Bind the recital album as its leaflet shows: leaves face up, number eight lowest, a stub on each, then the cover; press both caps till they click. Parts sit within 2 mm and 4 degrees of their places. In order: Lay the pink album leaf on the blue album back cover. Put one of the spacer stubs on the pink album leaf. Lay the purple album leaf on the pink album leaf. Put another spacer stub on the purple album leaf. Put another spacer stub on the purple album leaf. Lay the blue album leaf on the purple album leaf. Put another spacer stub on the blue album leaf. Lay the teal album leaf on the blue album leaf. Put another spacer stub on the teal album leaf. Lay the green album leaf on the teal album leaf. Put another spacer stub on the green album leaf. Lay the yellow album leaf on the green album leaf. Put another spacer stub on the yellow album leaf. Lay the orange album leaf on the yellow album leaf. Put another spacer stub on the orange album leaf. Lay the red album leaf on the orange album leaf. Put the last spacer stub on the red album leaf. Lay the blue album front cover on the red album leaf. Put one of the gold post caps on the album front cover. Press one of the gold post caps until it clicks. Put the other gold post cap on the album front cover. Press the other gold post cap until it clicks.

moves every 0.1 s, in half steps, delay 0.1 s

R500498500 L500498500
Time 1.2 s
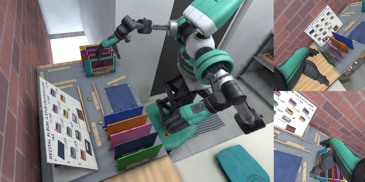C548 R475647444500600499401500485096t515488623i521606624m504606625r487607622l472604602e526635520 L558638335500600501599500516096t515512623i521394624m504394625r487393622l472396602e641646349

hold
Li501500500r500511501l500502501
Li502500500m501500500r500542494l502524507
Li502500500m502500500r502563467l506554496
Lr503549448l507560468
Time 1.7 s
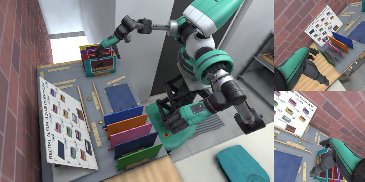C548 R474647444500600500401500485096t515488623i521606624m504606625r487607622l472604602e527635520 L558638335500600501599500516096t515512623i523395624m505394625r487425619l473413608e641646349

Ll505536455
Ll501509466
Lr500500496l500499485
Lr500499495
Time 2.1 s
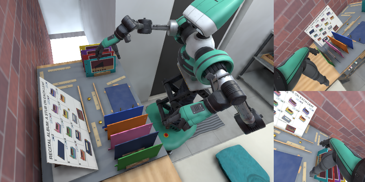C548 R474647444500600500401500485096t515488623i521606624m504606625r487607622l472604602e527635520 L558638335500600501599500516096t515512623i523394624m506394625r490461571l479462563e641646349

Ll500500497
Ri501500500r500489501l500498501 Lr500500498
Ri502500500m501500500r500458494l502476507 Lr500500499
Rm502500500r502437467l506446496
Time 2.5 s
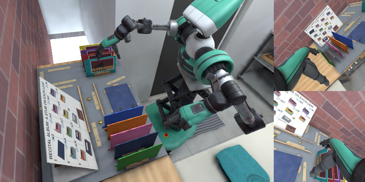C548 R474647444500600500401500485096t515488623i522605624m504606625r487598623l472602604e527635520 L558638335500600501599500516096t515512623i523394624m506394625r490460566l478461559e641646349

Rm502500500r503452448l507440467
Ri501500500l505464455
Rr501497481l501491466
Rr500500496l500501485
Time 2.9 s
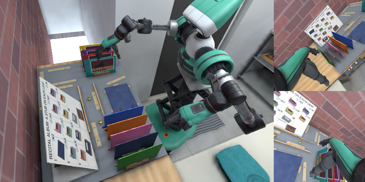C548 R474647444500600500401500485096t515488623i523605624m506606625r490540572l479537569e527635520 L558638335500600501599500516096t515512623i523394624m506394625r490460566l478461559e641646349

Rr500500498l500501496
R501490501r500501496l500501498 L501490501
R503476500r500500498e507504490 L503478500e489504500
R503458500r500500498e515496481 L503462500e482496498
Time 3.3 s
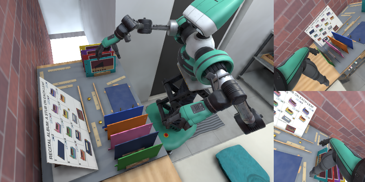C548 R475646444500600500401500485096t515488623i524605624m506606625r490540567l478539560e526635520 L558637335500600501599499516096t515512623i523394624m506394625r490460566l478461559e641646349

R503446500500500503500e519484479 L503448500500500503500e482480498
R503446500e517478481 L504446502e484474498
R500454500500500500500e516476485 L501452501e489472500
R500464500e514476489 L500462500e493474501
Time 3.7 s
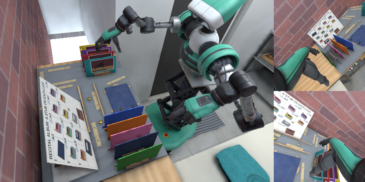C548 R475635444499600499401499485096t515488623i524605624m506606625r490540566l478539560e530630515 L558626335499600501599501516096t515512623i523394624m506394625r490460566l478461559e636641348

R497464500e514476492 L497462500e494474503
R499462499e514476489 L497460500e494472503
R500462500e516476488 L500460500499500499500e491474503
R500466500e516480488 L500464500e489478505
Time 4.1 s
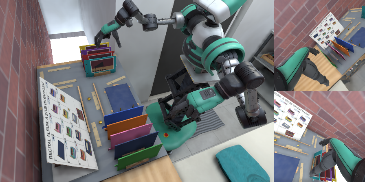C548 R475627444499600499401499485096t515488623i524605624m506606625r490540566l478539560e533624512 L558618335499600501599500516096t515512623i523394624m506394625r490460566l478461559e634634348

R500476500e516488488 L499476499e489490508
R499494499e512504489 Le489508505
Re504512493
hold
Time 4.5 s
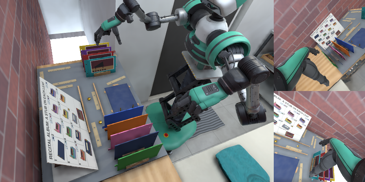C548 R475624444499600499401499485096t515488623i524605624m506606625r490540566l478539560e536620510 L558615335500600500599500516096t515512623i523394624m506394625r490460566l478461559e632630349

R499492501500500500500 L499494501500500500500
hold
B500501502
B503507512
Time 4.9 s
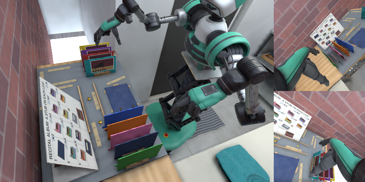C548 R474624444500600500401500485096t515488623i524605624m506606625r490540566l478539560e536621509 L558615335500600501599500516096t515512623i523394624m506394625r490460566l478461559e631631349

B508516529
B512525545
B513531554
B513532556
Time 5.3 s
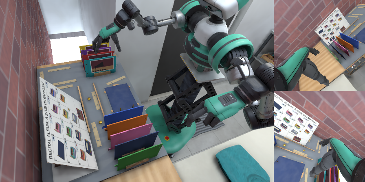C548 R476624421500600499403499475096t515488623i524605624m506606625r490540566l478539560e531621496 L570614322500600500597500526096t515512623i523394624m506394625r490460566l478461559e639630343

B512528550
B509520537
B505510519
hold
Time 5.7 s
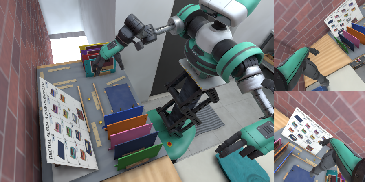C548 R482624389499600500407500462096t515488623i524605624m506606625r490540566l478539560e527621470 L588615303500600501592500538096t515512623i523394624m506394625r490460566l478461559e655631334

hold
hold
hold
L502500493
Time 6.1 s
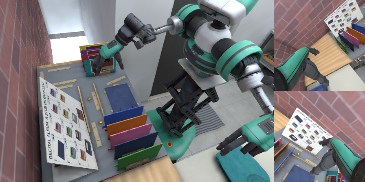C548 R481624391500600499407499462096t515488623i524605624m506606625r490540566l478539560e526621468 L588614305500600500592500539096t515512623i523394624m506394625r490460566l478461559e656630334

hold
hold
hold
hold
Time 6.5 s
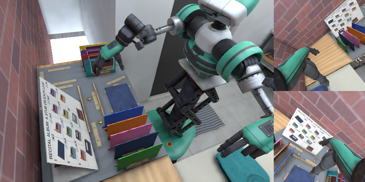C548 R482624390500600499407499462096t515488623i524605624m506606625r490540566l478539560e526621468 L588614304500600501592500539096t515512623i523394624m506394625r490460566l478461559e656630334

R497514520503490503500t500502500i500496501m500498500e488518531 L494510500500492500500t500498500i500505501m500502500
R493532542508478506500t500507501i500490501m500493500 L486522500503484500500t500493501i500510501m500507500
R489550569511466509500t500512501i500486501m500488500 L474534502504476499500t500488501i500514501m500512500
R485564586512456513500t500514501i500488500m500488500 L469544505506468500500t500486501i501512500m500512500
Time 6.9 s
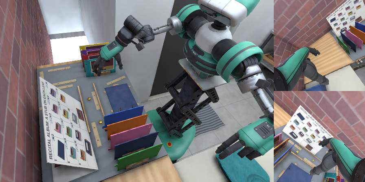C548 R481629396496600503412498452092t515493624i524597626m506601625r490540566l478539560e524624474 L586618304500600502589499546091t515507624i523403626m506399625r490460566l478461559e656632334

R487574593514452517500t500512500i500489500m500488500 L464554506506462500500t500489500i501511500m500512500
R494578592515450519500t500511500i500489500m500488500 L466558505504458502500t500489500i500511500m500512500
R501582588514450523500t500513500i500489500m500488500 L467564504504458502500t500487500i500512500m500512500
R507588582514452529500t500512500i500489500m500488500 L469566505503458503500t500488500i500512500m500512500
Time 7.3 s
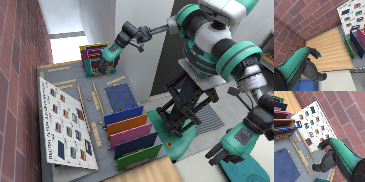C548 R477645417479597509436494424059t515509624i524582626m506585625r490540566l478539560e523638498 L578631305499600506571497570059t515491624i524419626m506415625r490460566l478461559e657636336

R514592575512454536500t500510500i500488500m500488500 L473568506503458503500t500490500i500512500m500512500
R524594568510454540500t500509500i500494500m500488500 L474568508501458504500t500491500i500511500m500512500
R534592556510458545500t500508500i500495500m500495500 L477570511500458508500t500490500i500506500m500511500e510520516
R541586543509462550500t500503500m500496500 L479572512497458511500t500491500i500504500m500505500
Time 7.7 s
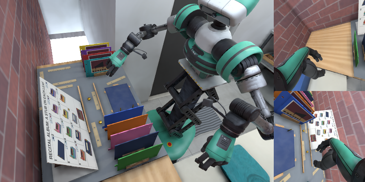C548 R480665432449586506469488406033t515522625i524570626m506570625r490540566l478539560e533648527 L572646306494600507546497589031t515478625i524433626m506431625r490460566l478461559e658640339

R546576528510466551500t500499500m500499500 L484574515495458513500t500496500m500503500
R549566517514468553500t500505499i500496499m500495499r500500499l501500499 L487574521495460515500t500498499i500502499m500502499
R549554508520472553500t500502500i500499500m500499500l501500500 L488572528494462520500t500499500i500500499m500501500
R547544505524478554500 L489568535492466521500
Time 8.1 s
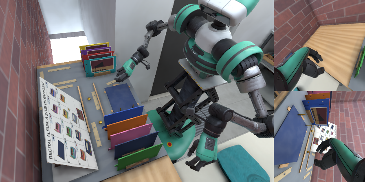C548 R489680438419559496499491400025t515526624i524566625m506566625r490540566l479539559e547650544 L568663310482598500517503599020t515471624i524437625m506436625r490460566l478461559e660646343

R544532502529482553500 L491560542491468525500
R540524501534484553500i500501500 L492554549489472529500i500500501e520538547
R533514499538486552500 L489542555489476532500e520534547
R528508501541490549500 L489534558492478532500e514536550
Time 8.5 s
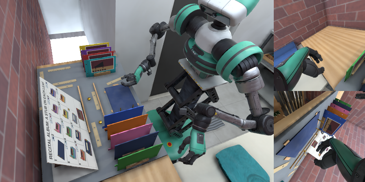C548 R498686438403524493511517402026t515526625i524567626m506567625r490540566l479539560e555655547 L565676320464593487492511599020t515471625i524436625m506435625r490460566l478461559e663655352

R527502502544492546500 L486524561494480534500e512536550
R523498503546494545500 L483518563492484535500e510534551
R518494505547496543500 L480510566494486537500e506532550
R517492506550498541500 L477506566494488537500e500532550
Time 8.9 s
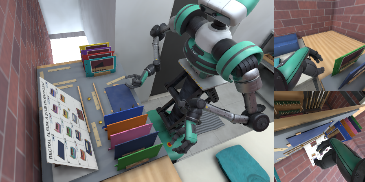C548 R503686438401492490504552415026t515526625i524567626m506567625r490540566l479539560e556657545 L561681333444579475475513596020t515471625i524436626m506435625r490460566l478461559e665662362

R515488507550500541500 L472500569495490538500e493532551
R514486509551502539500 L467496570496492540500e486532549
R510484510551504539500 L462494567496492537500e478530546
R510482510553504538500 L456492561498494535500e471528542
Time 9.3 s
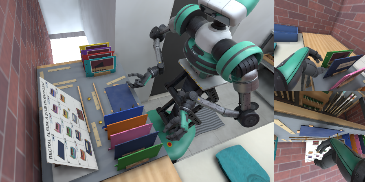C548 R507683440407467482484579440026t515526625i524567626m506567625r490540566l479539560e556659542 L554680348427560468465507593020t515471625i524436626m506435625r490460566l478461559e663670373

R510478513552504537500 L454492550498498530500e467524535
R508478514549506534500 L455498537499498523500e467522526
R505480511538506528500 L463500519501500516500
R506486506525504518500 L474502505
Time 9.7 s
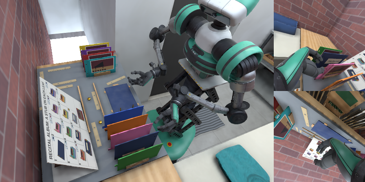C548 R509678442417452470459587473026t515526625i524567626m506567625r490540566l479539560e555660541 L544679358417543465461501592020t515471625i524436626m506435625r490460566l478461559e655676381

R503492503514502509500 L487502498
hold
hold
hold
hold
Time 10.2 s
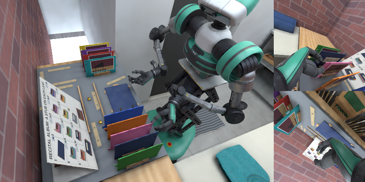C548 R510677443420450467454587481026t515526625i524567626m506567625r490540566l479539560e555660540 L541679358416542465462500592020t515471625i524436626m506435625r490460566l478461559e652677382

hold
hold
R501496499 L501496499
hold
R500496500 L500496500
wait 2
L479506498
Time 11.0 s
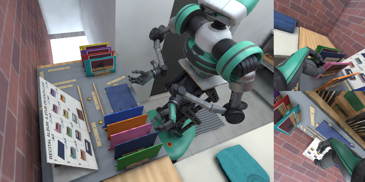C548 R510676442420450467454587481026t515526625i524567626m506567625r490540566l479539560e555660540 L541679358416542466462500592020t515471625i524436626m506435625r490460566l478461559e652676382

L461512493
L456514489
L463514488
L479508492
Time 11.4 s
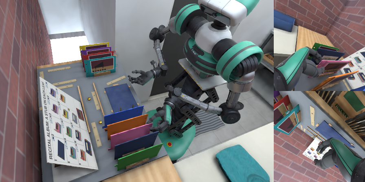C548 R510676442420450467454587481026t515526625i524567626m506567625r490540566l479539560e555660540 L535681356416542465462500592020t515471625i524436626m506435625r490460566l478461559e646678382

L494502497
hold
hold
Lt500496500i500504500m500503500
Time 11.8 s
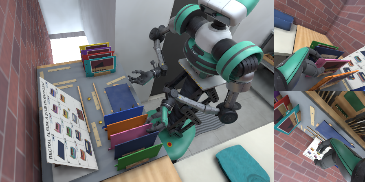C548 R510676442420450467454587481026t515526625i524567626m506567625r490540566l479539560e555660540 L532683355416542465462500592020t515471625i524436626m506435625r490460566l478461559e644679383

Lt500494500i500506500m500505500
Li500507500m501505500
Lt500495500i500507500m501505500
Lt500495500i500507500m500505500
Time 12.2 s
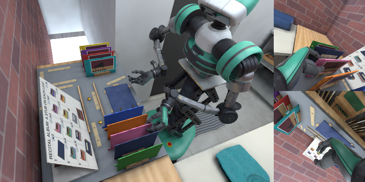C548 R510676442420450467454587481026t515526625i524567626m506567625r490540566l479539560e555660540 L532683355416542466462500592010t515466625i524441626m506440626r490460566l478461559e644679383

Lt500495500i500506500m500506500
Lt500495500m500506500
Lt500495498i499505498m500502499
Lt501485494i497509496m499505496r500499498l501499499
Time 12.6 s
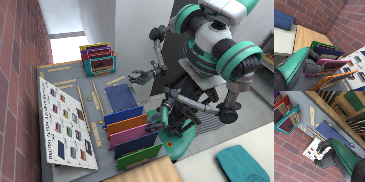C548 R510676442420450467454587481026t515526625i524567626m506567625r490540566l479539560e555660540 L532683355416542466462500592001t515463625i525447627m507446626r490460566l478461559e644679383

Lt502476489i496513494m499509494r500500497l501499497
Lt503473488i496514494m499510494r500500497
Lt503475489r500500497l501500498
Lr500500497l500500498
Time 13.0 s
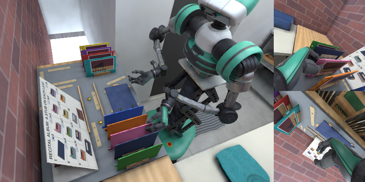C548 R510676442420450467454587481026t515526625i524567626m506567625r490540566l479539560e555660540 L532683355416542466462500592000t515461624i525448626m506447624r490460563l479460557e644679383

Lm499509495r500500497l500500498
hold
Lr500499497l500499498
hold
hold
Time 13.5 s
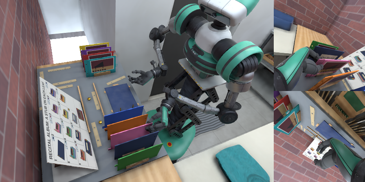C548 R510676442420450467454587481026t515526625i524567626m506567625r490540566l479539560e555660540 L532683355416542465462500592000t515461624i525448626m506447624r490459559l479460553e644679383

L500476500r499499498l500499498e497498491
L501452501
L501434501
L500426500i495515494r500498499
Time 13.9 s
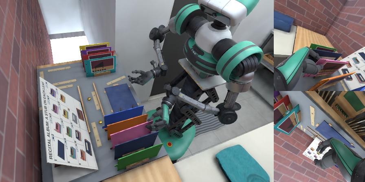C548 R510676442420450467454587481026t515526625i524567626m506567625r490540566l479539560e555660540 L532677355416543466462500592000t515461624i525448626m506447624r490458556l478459551e643678382

L500434500
L500452500e486500494
L500472500e493500493
hold
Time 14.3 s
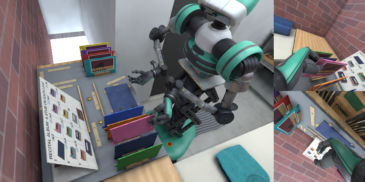C548 R510676443420450467454587481026t515526625i524567626m506567625r490540566l479539560e555660540 L532664355416543466462500592000t515461624i523448626m506447624r490457556l478459551e638679382

hold
hold
hold
L500468497500500503500i497515493m499508496
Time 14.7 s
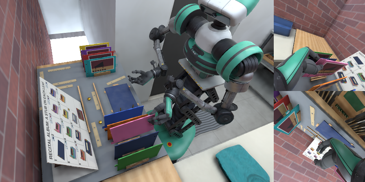C548 R510676442420450467454587481026t515526625i524567626m506567625r490540566l479539560e555660540 L532664355416543466462500592000t515461624i523448626m506447624r490457556l478459551e638679381

L496436493498502504500
L488406487497506506500e458496482
L481388483497512506500e443492472
L468380487497518508500e431486472
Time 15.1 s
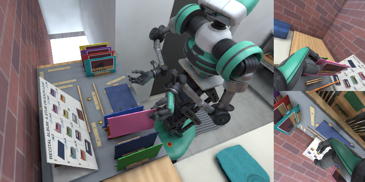C548 R510676443420450467454587481026t515526625i524567626m506567625r490540566l479539560e555660540 L530649353414540468465500594000t514461624i524449626m506446624r490457556l478459551e632679380

L455382496497526508500e423480474
L439390514500534506500e416474478
L427406534503542503500e414468485
L418426553507548499500t505475489i496513494e418464493
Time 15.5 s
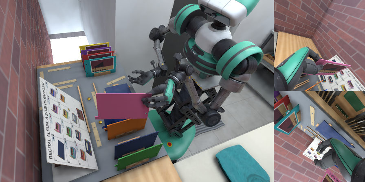C548 R510676442420450467454587481026t515526625i524567626m506567625r490540566l479539560e555660540 L518625355408536487486499599000t514461624i524449626m506446625r490457556l478459551e613674374

L416446569510552493500e428456477
L416472580516556488500e440452472
L419496586523558484500e451456478
L427520586529558478500e464462482
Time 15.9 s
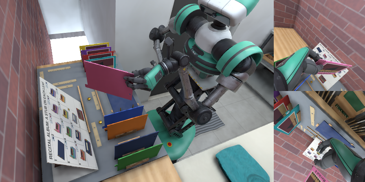C548 R510676442420450467454587481026t515526625i524567626m506567625r490540566l479539560e555660540 L500616372413541527524489596000t515461624i526450625m506446625r490457556l478459551e595664369

L437540582533554471500e472470491
L450558572536550468500e483478491
L462572561540548467500e490488496
L476588548545542463500e497496494
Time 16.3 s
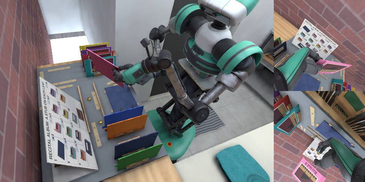C548 R510676443420450467454587481026t515526625i524567626m506567625r490540566l479539560e555660540 L488626391441545567553459574000t515461624i526450625m506446625r490457556l478459551e588656367

L485596539545538460500e500500500
L494604528545534460500t506474488i494513494e504500496
L501606521543530461500e501502501
L505590511535524467500
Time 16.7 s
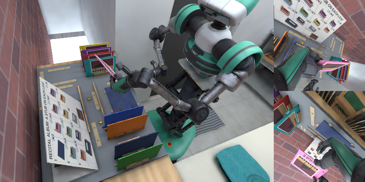C548 R510676442420450467454587481026t515526625i524567626m506567625r490540566l479539560e555660540 L487646399474530592553424539000t515461624i525449626m506446625r490457556l478459551e586654366

L507564507525516476500e497502506
L504532504513506488500e501500499
hold
L501500499
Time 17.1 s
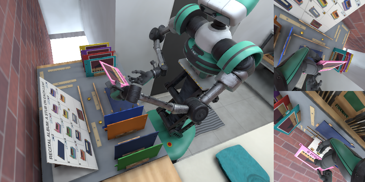C548 R510676442420450467454587481026t515526625i524567626m506567625r490540566l479539560e555660540 L488657401487517598544413521000t515461624i524449626m506446624r490457556l478459551e586654367

hold
hold
hold
R482502498494496508500
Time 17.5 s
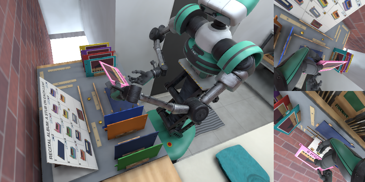C548 R510676442420450467454587481026t515526625i524567626m506567625r490540566l479539560e555660540 L488657401487518598544413522000t515461624i524449626m506446624r490457556l478459551e586654367

R461506493488494520500
R446506493485492525500
R442504492485490525500
R451490489491492517500
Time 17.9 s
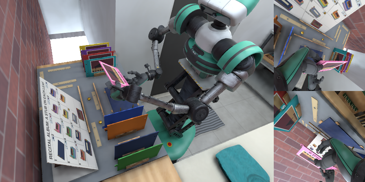C548 R501677441430436468443577471026t515526625i524567626m506567625r490540566l479539560e554660539 L488657401487518597544413522000t515461624i524449626m506446624r490457556l478459551e586654367

R461476488496496507500
R469472488e482494490
R478476488e483494491
R489484494
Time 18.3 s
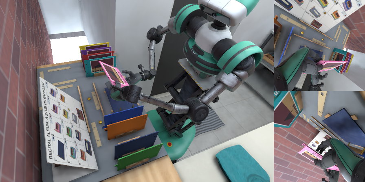C548 R493673438434431469440573467026t515526625i524567626m506567625r490540566l479539560e550659536 L488657401487518597544413522000t515461624i524449626m506446624r490457556l478459551e586654367

R496492498500500500500
hold
hold
Rt500504500i500496500m500497500
Rt500506500i500494500m500495500
